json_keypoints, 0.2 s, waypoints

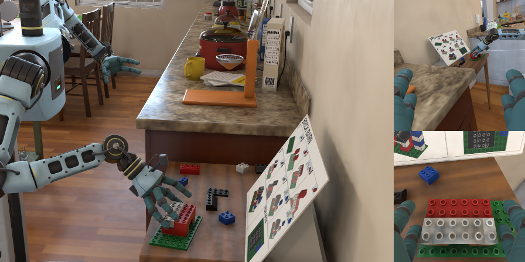R 472 -381 58, 72 -24 -65, -31 -95 1, 109, tips 18 -63 131, 19 62 131, -19 61 132, -19 -60 132. L 283 339 242, 42 -91 -7, -89 -40 -21, 112, tips 19 66 131, 19 -66 131, -19 -66 131, -19 66 131. Base. Camera 432 -1496 682, 7 94 -35, 100 -7 3
{"right": {"points": [385.5, -352.9, 135.3, 492.1, -320.2, 57.1, 452.4, -442.8, 57.9], "thumb": [18.5, -62.6, 131.0], "index": [18.6, 62.5, 131.0], "middle": [-18.6, 61.0, 132.0], "ring": [-18.6, -60.4, 132.3]}, "left": {"points": [232.7, 448.0, 250.2, 224.1, 313.2, 228.1, 341.8, 365.6, 255.5], "thumb": [18.6, 66.1, 131.0], "index": [18.6, -66.1, 131.0], "middle": [-18.6, -66.1, 131.0], "ring": [-18.6, 66.1, 131.0]}, "base": [0.0, 0.0, 0.000]}

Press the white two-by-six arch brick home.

{"right": {"points": [385.8, -352.6, 137.2, 492.4, -320.0, 59.1, 452.8, -442.4, 59.9], "thumb": [18.5, -62.4, 131.0], "index": [18.6, 62.4, 131.1], "middle": [-18.6, 61.9, 131.3], "ring": [-18.6, -62.4, 131.3]}, "base": [-0.1, 0.1, 0.000]}
